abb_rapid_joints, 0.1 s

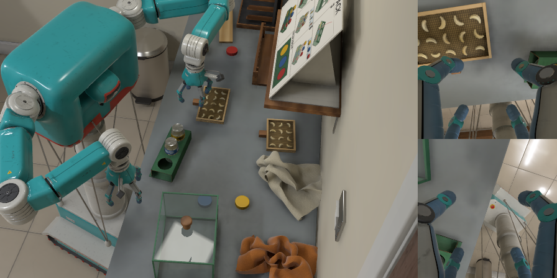R joints 68 68 -51 122 94 -98 -104, 387 -258 106, 0 1 -100, -99 14 0, 100, tips 0 -57 123, 56 0 123, 0 56 123, -57 0 123. L joints 86 60 -67 124 -80 90 50, 365 178 119, -1 -2 -100, 85 -52 0, 80, tips 0 47 123, 46 0 123, 0 -46 123, -46 0 123. Torso joints 399. Base. Camera 1062 -912 1419, -33 56 -76, 86 51 0
T_ROB_R: MoveAbsJ [68.0,67.5,-51.0,122.2,93.9,-98.3,-103.6], vmax, fine, tool0;
T_ROB_R: g_MoveTo 99.6;
T_ROB_R: Set_thumb [0.0,-56.9,123.3];
T_ROB_R: Set_index [56.2,0.0,123.4];
T_ROB_R: Set_middle [0.0,56.2,123.4];
T_ROB_R: Set_ring [-56.6,0.0,123.3];
T_ROB_L: MoveAbsJ [85.7,60.0,-67.0,123.7,-80.2,90.2,50.5], vmax, fine, tool0;
T_ROB_L: g_MoveTo 79.7;
T_ROB_L: Set_thumb [0.0,46.6,123.4];
T_ROB_L: Set_index [46.1,0.0,123.1];
T_ROB_L: Set_middle [0.0,-46.5,123.3];
T_ROB_L: Set_ring [-46.2,0.0,123.4];
Set_torso [398.6];
Set_base [0.0,0.0,0.0];

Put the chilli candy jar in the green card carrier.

T_ROB_R: MoveAbsJ [68.1,67.5,-51.0,122.2,93.9,-98.4,-103.6], vmax, fine, tool0;
T_ROB_R: g_MoveTo 99.4;
T_ROB_R: Set_thumb [0.0,-56.3,123.2];
T_ROB_R: Set_index [56.5,0.0,123.4];
T_ROB_R: Set_middle [0.0,56.5,123.4];
T_ROB_R: Set_ring [-56.4,0.0,123.2];
T_ROB_L: MoveAbsJ [83.1,72.0,-66.4,127.7,-78.5,89.2,42.4], vmax, fine, tool0;
T_ROB_L: g_MoveTo 80.0;
T_ROB_L: Set_thumb [0.0,46.8,123.4];
T_ROB_L: Set_index [46.9,0.0,123.0];
T_ROB_L: Set_middle [0.0,-46.6,123.3];
T_ROB_L: Set_ring [-46.6,0.0,123.4];
